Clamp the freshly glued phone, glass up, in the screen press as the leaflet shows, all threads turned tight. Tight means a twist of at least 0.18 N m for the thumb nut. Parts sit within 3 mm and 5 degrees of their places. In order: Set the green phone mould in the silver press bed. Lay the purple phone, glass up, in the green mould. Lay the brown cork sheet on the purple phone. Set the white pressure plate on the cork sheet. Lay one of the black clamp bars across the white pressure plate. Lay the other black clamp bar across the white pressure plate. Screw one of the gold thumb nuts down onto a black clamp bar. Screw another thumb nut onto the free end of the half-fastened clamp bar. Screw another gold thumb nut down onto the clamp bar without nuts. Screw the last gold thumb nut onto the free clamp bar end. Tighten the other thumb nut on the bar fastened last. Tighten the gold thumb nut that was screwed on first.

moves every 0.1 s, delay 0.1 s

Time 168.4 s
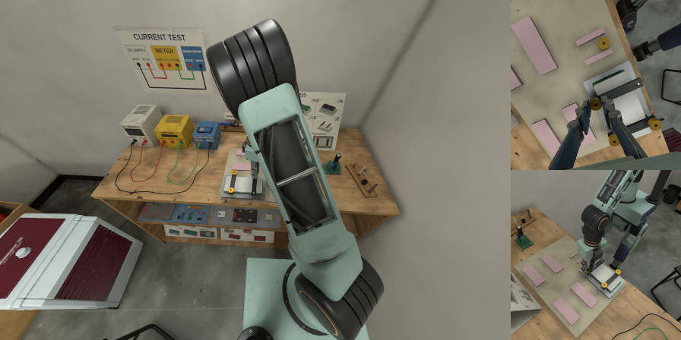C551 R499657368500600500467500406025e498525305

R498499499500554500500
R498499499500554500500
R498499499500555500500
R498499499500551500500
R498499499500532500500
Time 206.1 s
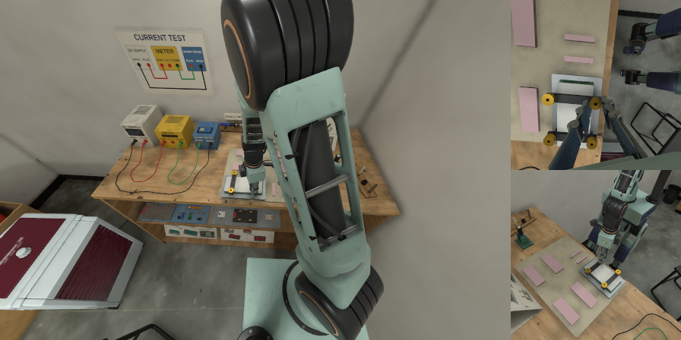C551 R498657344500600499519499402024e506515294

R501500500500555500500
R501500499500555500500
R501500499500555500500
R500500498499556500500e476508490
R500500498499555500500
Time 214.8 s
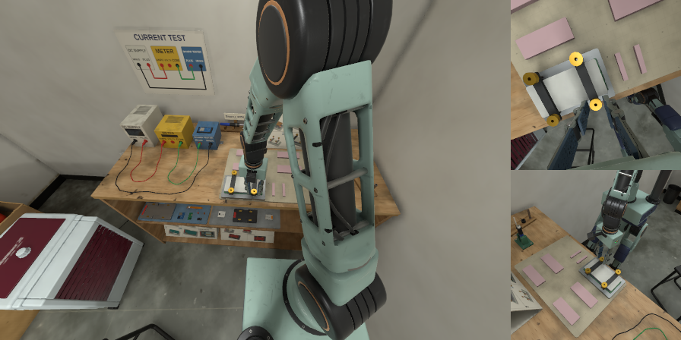C551 R498657344501600500600499494033e513514297

R501500500500446500500
R501500500500445500500
R500500500499445499500
R500501500499445499500
R500500500500445500500
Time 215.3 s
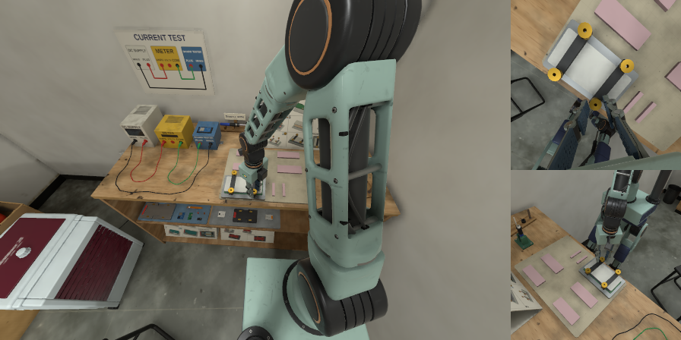C551 R498657344501600500556500583033e521514301

R501500500500444500500
R501500500500445500500
R500500501500446500500
R500500500499445499500
R500500500500451499481
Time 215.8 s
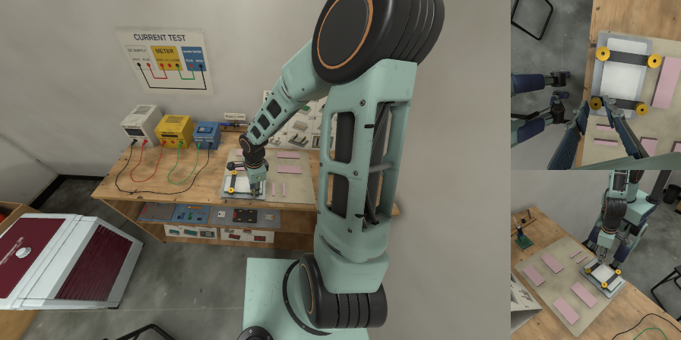C551 R498657344500600500456500590033e530515304

R500501500500489500500
R500501499500528501500
R500500500500546501500
R500500500500550500500
R500499500500550500500
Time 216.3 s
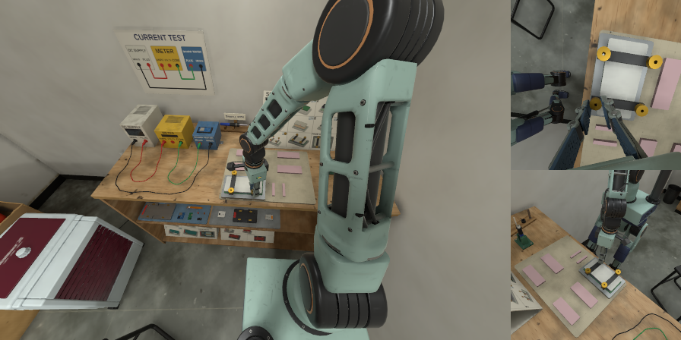C551 R498658344500600500473500596024e531515305

R500499500500550500500
R499499500500549500500
R499499500500549500500
R499499501500550500500
R499499501501549500500
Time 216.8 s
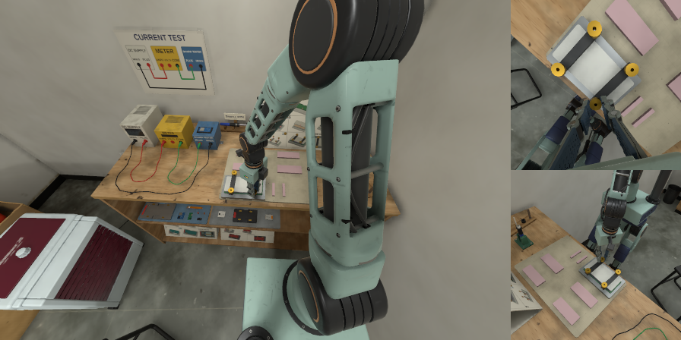C551 R498658344500600499555500584024e523514302

R499499501501549500500
R500499501501548501500
R500499501501549501500
R500499501500549500500
R500499501500550500500
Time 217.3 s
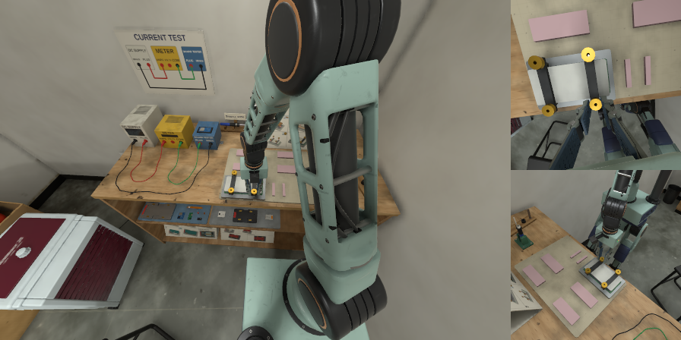C551 R498658344500600500600500498024e516514299

R500499501500549500500
R500499501501549500500
R500499501501547500500
R500499501501538500500
R500499501501526500500
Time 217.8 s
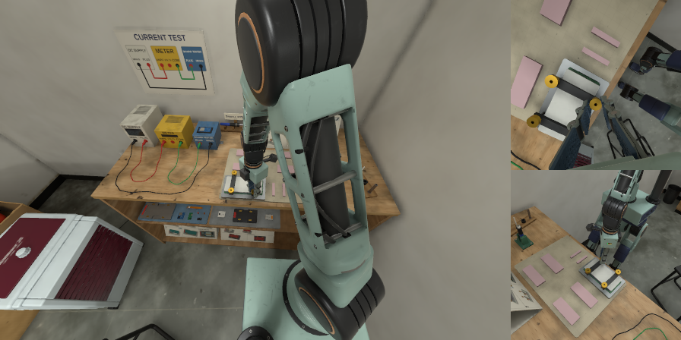C551 R498658344500600499560499420024e509515296

R501499501500514500500
hold
R501499500501501500500
hold
hold
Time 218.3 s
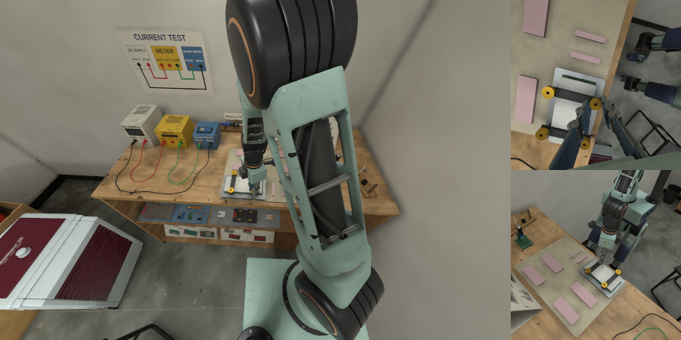C551 R498658344500600500545499411024e507515295

R501499500500507500500
R501499500500514500500
R501499500500518500500
R500499500500519500500
R500499500500518500500
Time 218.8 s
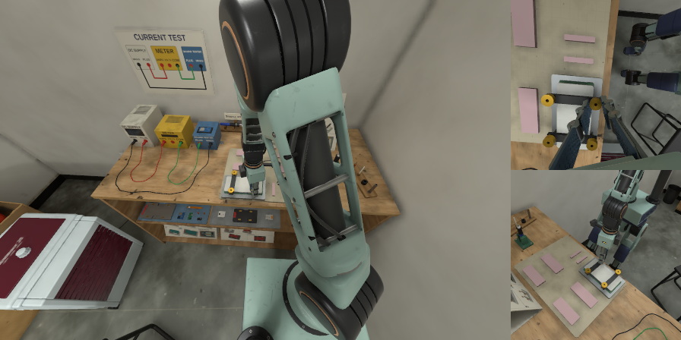C551 R498658344500600500526499404024e505515294

R500499500500517500500
R501499500500511500500
R500500500500498500500
hold
hold
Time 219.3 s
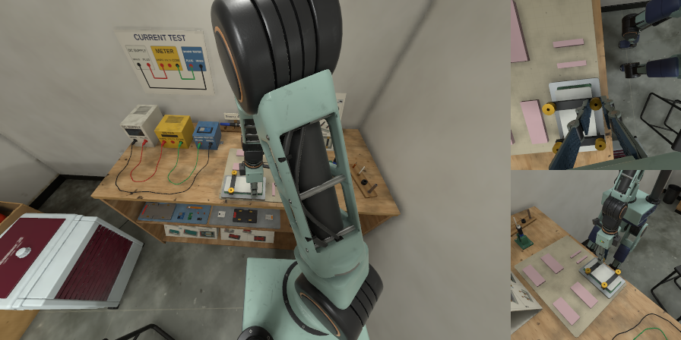C551 R498658344500600499512499401024e504516294

hold
hold
R500500500500503500500
R500500500500507500500
R500500500500507500500
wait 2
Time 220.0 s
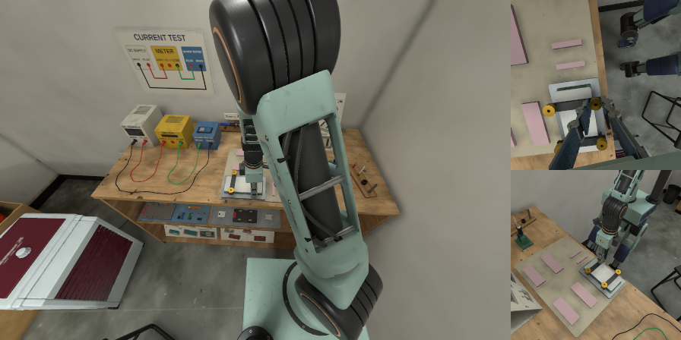C551 R498658344500600499507499400024e503516294

R500500500500501500510
hold
hold
hold
R500498500
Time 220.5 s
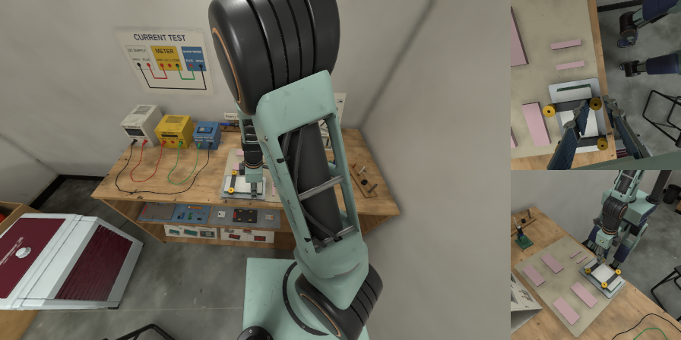C551 R498658344500600500506499400034e503516294

R500491500
R500485501500499500500
R501484510500494500500
R501487521500489500500
R502493530500486500500
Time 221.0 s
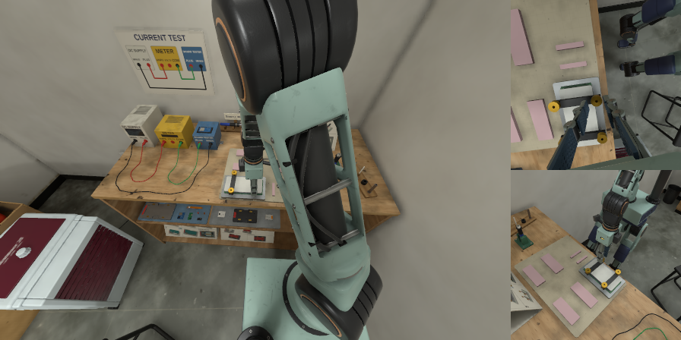C551 R498653345500600500507500400034e505514291

R502499533500484500500
R502501534500484500500
R502502533501485500500
R502506527501487500500
R501511520501489500500
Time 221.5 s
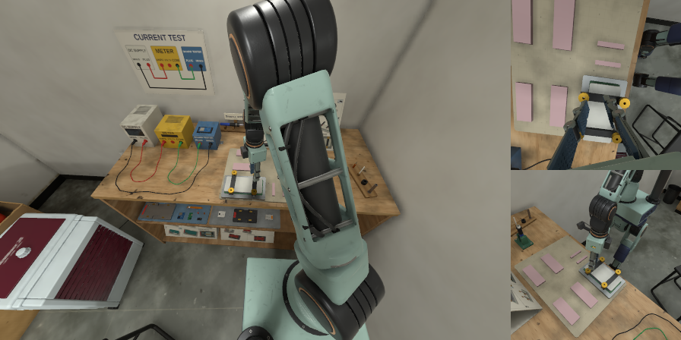C551 R499651363500600499537499407034e506519301

R500513511501493500500
R500512503
R500507500
hold
hold
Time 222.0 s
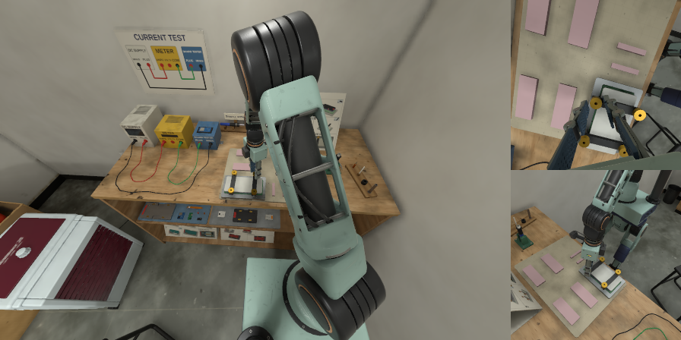C551 R499657369500600500547500412034e505523307

R500500499500500500480
hold
hold
hold
hold
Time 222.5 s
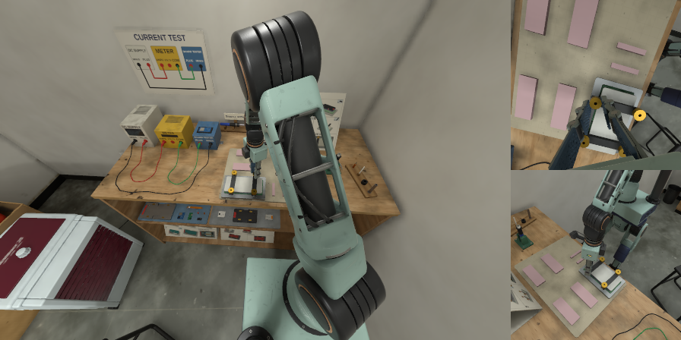C551 R499657368500600500547500412025e505523307

hold
hold
hold
R500500501500523500500
R500500501500546500500
R500500500500555501500
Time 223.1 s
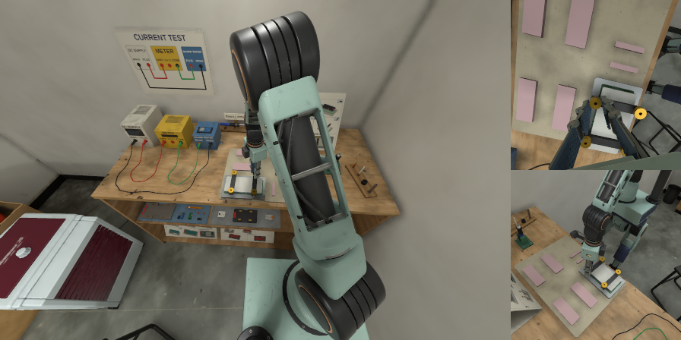C551 R499657368500600500535500406024e504524307

R500500500500553501500
R499500499500541500500
R499500499500527500500
R499500499499515500500
hold
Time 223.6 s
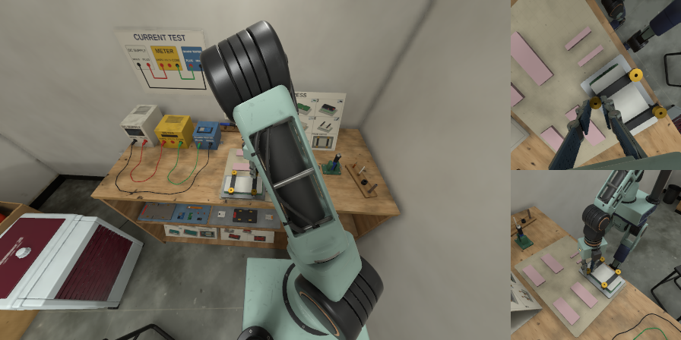C551 R499657369500600500455500411024e497526305

R500500500500498500500
hold
hold
hold
hold
R500500500500504500500
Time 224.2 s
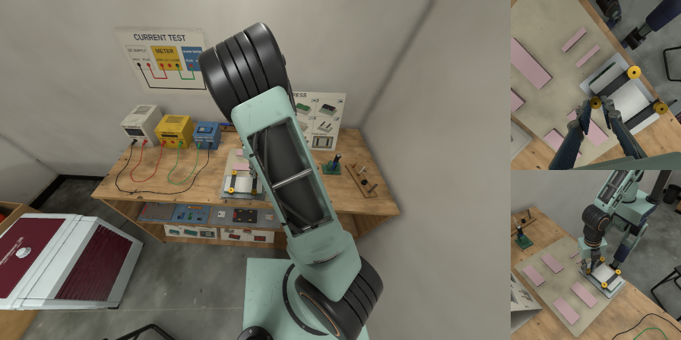C551 R499657369500600500452500412024e496526305

R500500500500507500500
R500500500500507500500
hold
hold
R500500499500501500510
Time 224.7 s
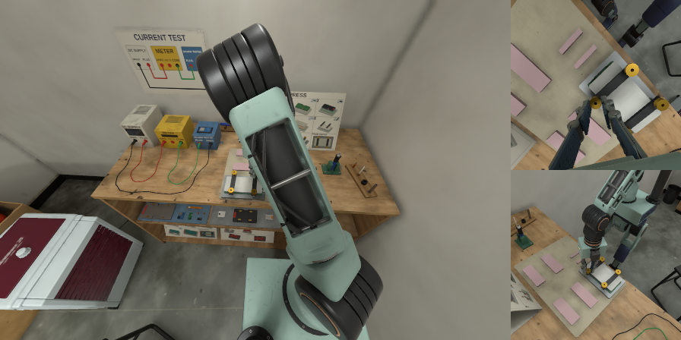C551 R499657369500600500447500415024e496526305

hold
hold
hold
R500499501
R500493500500499500500
R499487500500497500500
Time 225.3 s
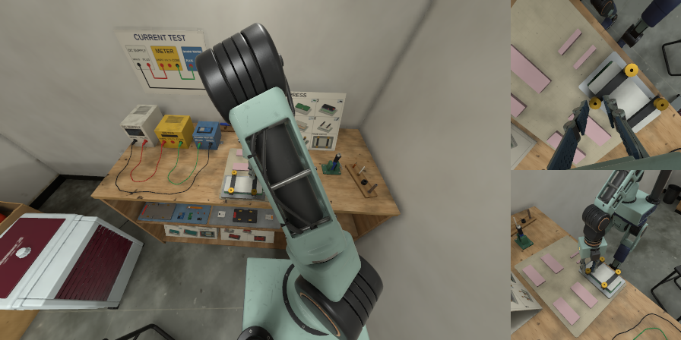C551 R499657369500600500446500416034e496526305

R494486500500492500500
R489490500500487500500
R485493501500484500500
R483496501500483500500
R481499501500483500500
